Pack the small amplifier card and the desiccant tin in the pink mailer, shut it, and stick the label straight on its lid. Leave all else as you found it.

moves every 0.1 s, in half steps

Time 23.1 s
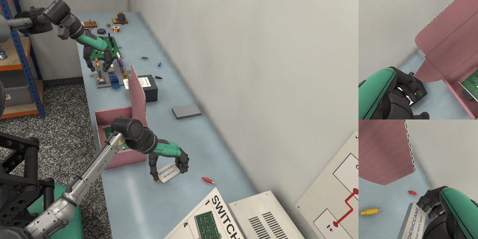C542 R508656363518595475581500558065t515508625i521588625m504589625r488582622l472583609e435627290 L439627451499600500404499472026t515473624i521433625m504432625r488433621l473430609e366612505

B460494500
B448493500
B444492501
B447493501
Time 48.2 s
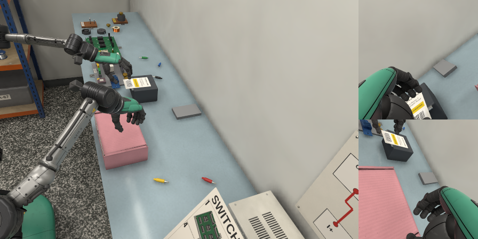C542 R473644397503600501543497590034t515524624i521572625m504574625r487575622l473576609e424624305 L454652476543590503412543481045t515482624i521422626m504423625r488422622l473421609e329625488

R567500448498446501500i500502500 L479516550517474475500
R562500451497448499500 L480526547514478478500
R538500468499466498500 L487522530508488487500
R513500489 L494510513
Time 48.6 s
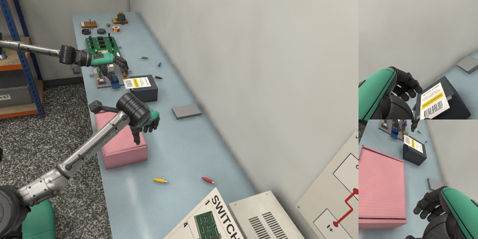C542 R485644388503600502511498599038t515520625i521574625m504573625r487575622l473576609e426620308 L451655485554582518422557473045t515483624i521423626m504423625r488423622l473421609e321630486

L499500503502498499500
hold
R499500498
hold
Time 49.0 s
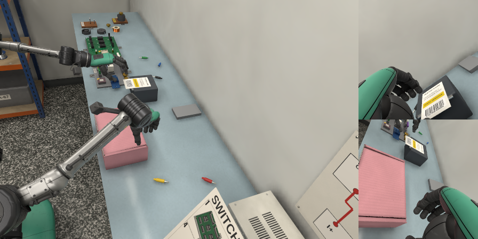C542 R485644387503600502510498599038t515520625i521574625m504573625r487575622l473576609e426620308 L451655485555582519423558473045t515483624i521423626m504423625r488423622l473421609e321631486

L504510501t500495500i500506500m500505500r500506500l500504500
L513528502l500509500
L520542502t500495500i500506500m500505500r500506499l500504500
L522544503t500496500i500505500m500505500r500505500l500504500
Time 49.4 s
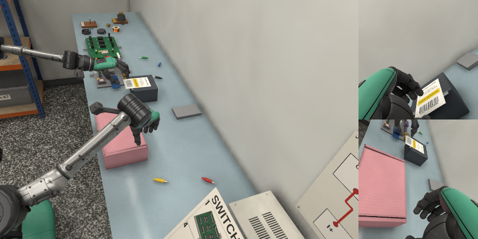C542 R485644387503600502510498599038t515520625i521574625m504573625r487575622l473576609e426620307 L454661486554582519423557473034t515478625i521430626m504428625r488429622l473427609e323633484

L523536505t500496500m500505500l500503500
L523524507t500497499i500503499m500501499r500502500
L519510506t500491498i500505498m500502499
L510502503t500499500i501500500m500501500
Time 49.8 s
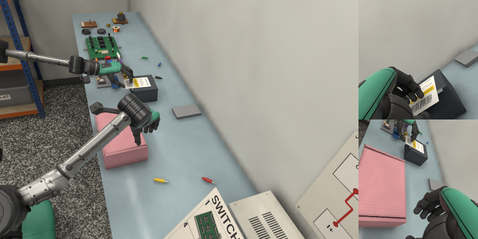C542 R485644387503600502510498599038t515520625i521574625m504573625r487575622l473576609e426620307 L458666487554582519423557473023t515471623i521435624m504432624r488432622l473430609e328637482

Li500498501m500501501
hold
hold
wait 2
L503498501t500495500i500506500m500505500r500505500l500505500
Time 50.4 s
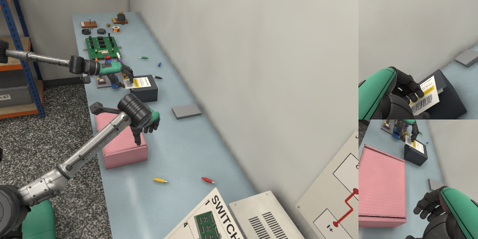C542 R485644387503600502510498599038t515520625i521574625m504573625r487575622l473576609e426620307 L458666487554582519423557473026t515474624i521432626m504433626r488432622l473430609e328637482

L503496501
L503496501i500506500m500506500r500505500l500505500
Lt500496500i500506500m500506500r500505500l500506500
Lt500496500i500506500m500506500r500505500l500506500
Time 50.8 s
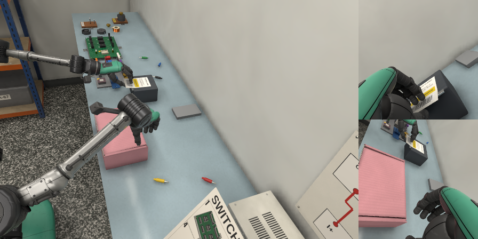C542 R485644387503600502510498599038t515520625i521574625m504573625r487575622l473576609e426620307 L458665487554582519423558473014t515468624i521440626m504440626r488438622l473437610e328636482

Lt500496500i500507499m500506499r500505500l500506500
Lt500496500i500507499m500501499r500505500l500506500
Lt500495500i500501500r500505500l500506500
Lt500497499i500502499m500502499r500507500l500505500
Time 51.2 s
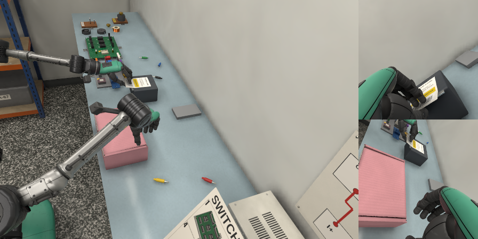C542 R485644387503600502510498599038t515520625i521574625m504573625r487575622l473576609e426620308 L458665487555582519423558473008t515466625i521444626m504443625r488445622l472445610e328636482

Lt501492498i500505498m500503500
Li500506498r500502499
L500496500t501493498i500504499r500503499
L500484500t501493498i499505499m500503499l500501500
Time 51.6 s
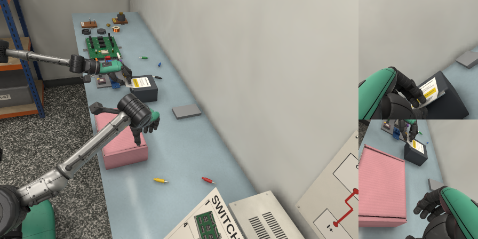C542 R485644387503600502510498599038t515520625i521574625m504573625r487575622l473576609e426620307 L458664487555582519423558474004t515463624i521445626m504444625r487447622l472448610e328636482

L502462499501500496500i499506498m500504498l500502500e499484511
L504438501504500486500t500494499i499507498m500504499r501504499
L502414499509500476500t501494498i500507497r501502499
L495400498511498471500t501493497
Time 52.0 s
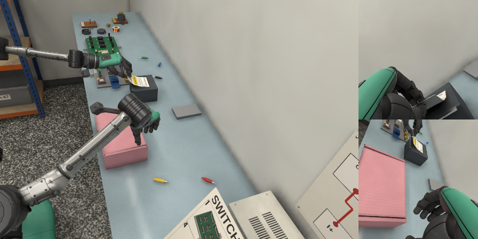C542 R485644387503600502510498599038t515520625i521574625m504573625r487575622l473576609e426620308 L459653487561576521428565475000t515460624i521449625m504447625r488451621l472450610e327635483

L490406478509498471500t501491497i500506498m501503499l500501500
L494432445507498478500t501490497i499506498m501504498
L499462411504500488500t501489496i499507497e514528478
L504480389502498495500e530530471
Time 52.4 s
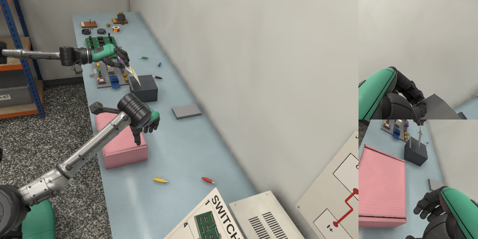C542 R485644387503600501510498599038t515520625i521574625m504573625r487575622l473576609e426620307 L459638478572565526439576478000t515460623i521449625m505448625r488451621l472450610e327639480

L505492378e539536461
L505494373500498500500e547540452
L503498374500498500500e549540447
L505496373500498500500e554536441
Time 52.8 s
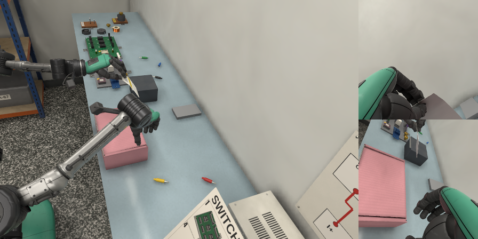C542 R485644387503600501510498599038t515520625i521574625m504573625r487575622l473576609e426620308 L460636453572564527440577477000t515459623i521449625m505448625r488451621l472450610e336646472

L505502373500498500500t500490497m500504498e553534433
L506504375500498500500e554530429
L504512376501498502500e550528424
L504514376501496502500e549524420
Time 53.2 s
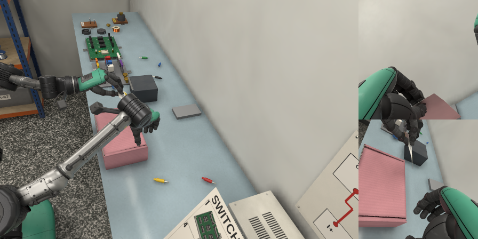C542 R485644387503600501510498599038t515520625i521574625m504573625r487575622l473576609e426620308 L461637427571564528440577476000t515459624i521449625m504448625r488451621l472450610e346653458

L502512402
L501504449
hold
hold
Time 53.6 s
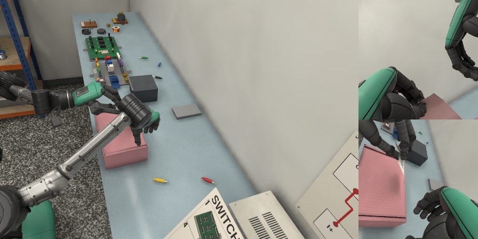C542 R485644387503600502510498599038t515520625i521574625m504573625r487575622l473576609e426620308 L461639414571564530440577476000t515459624i521449625m504448625r488451621l472450610e351655449

hold
L499518498497498499500
R498502505 L497534497495496498500
R484510535 L495546498
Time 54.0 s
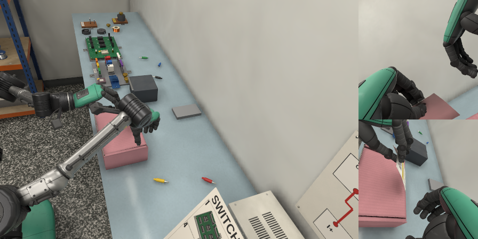C542 R485644388503600502510498599038t515520625i521574625m504573625r487575622l473576609e426620308 L461642414571564529441577474000t515459624i521449625m504448625r488451621l472450610e350656448

R471520569 L494544500
R463526589 L487544498
R461528590 L481542494
R460532586e499508545 L475540489t500491497i500507498m500505498e480510503
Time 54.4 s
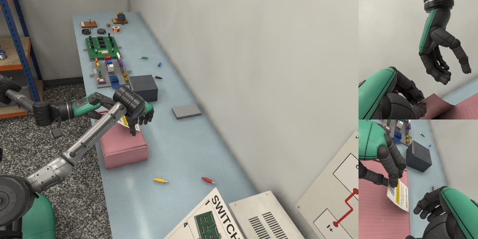C542 R479649403503600501510498599038t515520625i521574625m504573625r487575622l473576609e426622316 L459651414571564529442577473000t515459624i521449625m504448625r488451621l472450610e346658447

R460538581 L475540488500498500500e480508503
R461550571 L476542491
R463558559 L480542492
R473552532 L488526496
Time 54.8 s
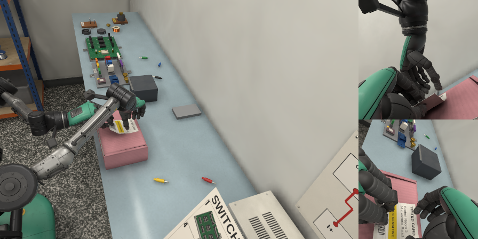C542 R471659418503600501510499599038t515520625i521574625m504573625r487575622l473576609e424625324 L454659412571564529442577472000t515460624i521449625m504448625r488451621l472450610e341660447

R487536511
R496526499
R499524498 Lt500489496i499507497m500505497
Rt499501500
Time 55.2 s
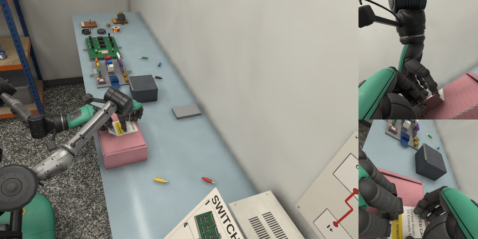C542 R469663420503600502510498599039t515519624i521574625m504573625r487575622l473576609e423628325 L453661411571564530442577473000t515461624i521450625m504449624r488450621l472450610e341660447

hold
hold
R501518497 L502492499503504501500t500493498i500503499m500502499
R501516497t499502500 L506488500508508504500t501500500i500499500m501500500r500501500
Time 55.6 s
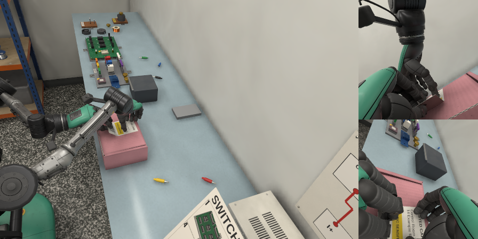C542 R469663420503600501510498599039t515519624i521574625m504573625r487575622l473576609e423627325 L453661411571564529441576473000t515461624i521450625m503450624r488450621l472450610e341660447

L511486501515514506500t500501500m500499500r500499500l500499500
L513486502519518506500t500501500i500498500m500498500r500497500l500498500
Rt499503500m500501500 L513488500517518507500t500501499i500497500m499497500r500496500l500497500
L511492501515514506500t501501499i500497500m500496500r500496500l500496500
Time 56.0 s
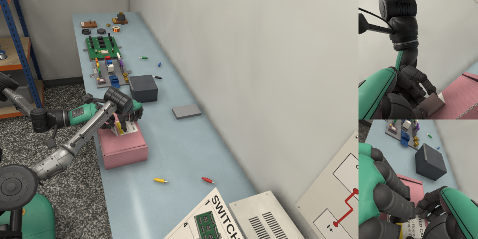C542 R469663420503600502510498599039t515519624i521573625m504573625r487575622l473576609e423628325 L456659412571564529436576489004t514466625i521448625m504448624r488448621l472449610e342658452

L508496499t501505499i500491500m500491501r500490500l500490500
Rt499504500 L504498501t502504499i500491500m500492501r500492500l500488500
R501514497i500501501 Li500493501m500494501r500493500l499491500
Ll500495500
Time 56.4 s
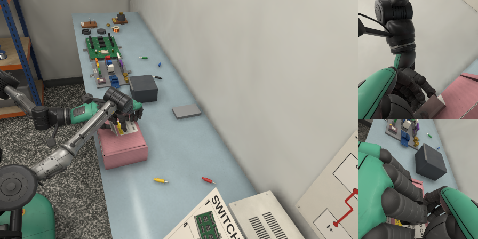C542 R469663419503600502510498599039t515519624i521574625m504574625r487575622l473576609e423628325 L456658412571564529435576493018t514472624i521439625m503439625r488438621l472437610e343657453

hold
Lt502499500
Ri501501500
R501516497t499504500 L504502501501500502500t502498500
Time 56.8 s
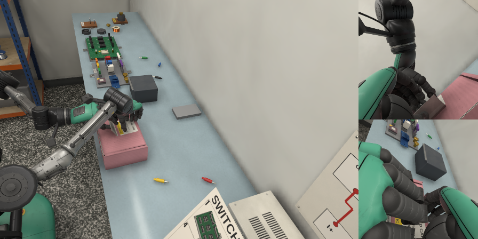C542 R469663419503600502510498599039t515519625i521574626m504574625r487575622l473576609e423628325 L456658412571564529435575493019t515472624i521438626m504438625r488437621l473435610e343657453

hold
Lt502498500
hold
hold
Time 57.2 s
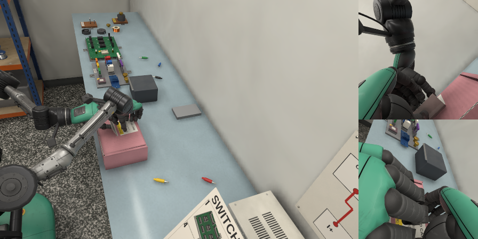C542 R469663419503600502511498599039t515520625i521574626m504574625r487575622l473576609e423628325 L457658412571564529434575494018t515471624i521438626m504438625r488437621l473435610e343657453

L495502498
L488502496
Rt499503499i500499500 L480500492t502498500
L478498491
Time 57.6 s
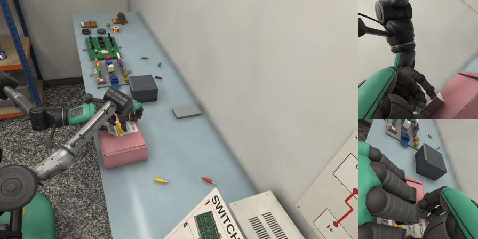C542 R469663420503600502510498599039t515520624i522574625m504574625r487575622l473576609e423628325 L454659411570564530434575493020t517473625i521438626m504438625r488437621l473435610e342657453

L473498488e487502506
L470496485t499495499
Ri499501500 L470496485
L478502491t498499500
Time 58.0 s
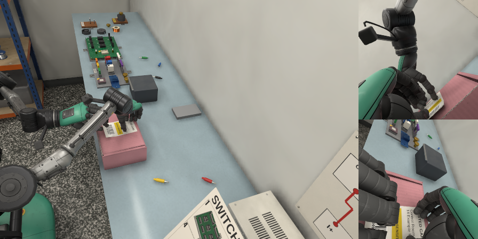C542 R469663419503600502510498599038t515520624i521573625m504574625r487575622l473576609e423628325 L448658408571564529435575494016t516468624i521438626m504438625r488437621l473435610e339658454

Rt499503500 L489502498
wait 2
L503502501
hold
R501506497i500501501 L488496508494498502500
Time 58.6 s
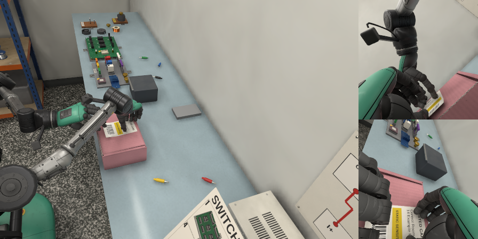C542 R469663419503600502510498599038t515520624i521573625m504574625r487575622l473576609e423628325 L447659408571564529434575493016t515468624i521438626m504438625r488437621l473435610e338658454

R499492496 L464486525485490505500
R477482489t500502500 L449476541478484510500
R442474478t501498500 L442470547477484512500e467498520
R426486470i500499499 L454468558480486515500e474488530
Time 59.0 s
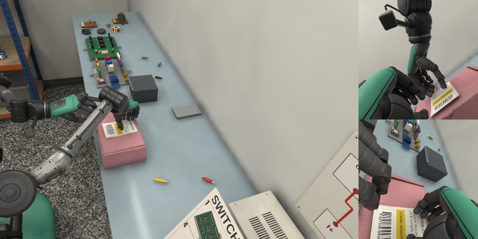C542 R464660417503600502510498599037t514523624i521574626m504574625r487575622l473576609e423629320 L438655415565572526431570478016t515468624i521438626m504438625r488437621l473435610e332659457

R440510474 L473468570484492520500e486480539
R468526486t500499500 L492470581488496525500e494472544
R488530496 L498470587488498527500e502466548
R497520499 L501466589488500527500
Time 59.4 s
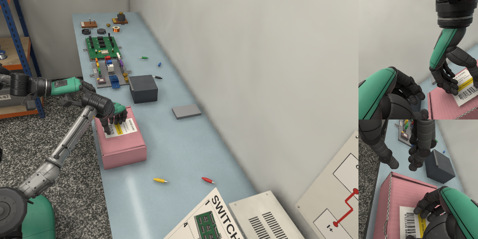C542 R455663414503600502510498599038t515520624i521573625m504574625r487575622l473576609e421632313 L434649430551583520423555469016t515468624i521438626m504438625r488437621l473435610e330654465

L499468589489500529500
L498474568491500524500
L500486536
Rt501499501
